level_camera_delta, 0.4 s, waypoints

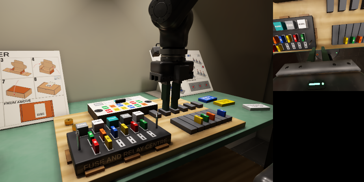R 93 150 425, 0 100 0, 87 0 49, 20. Camera 270, 0 25 97, 100 0 0

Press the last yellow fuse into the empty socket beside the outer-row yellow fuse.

R583514549501500499500
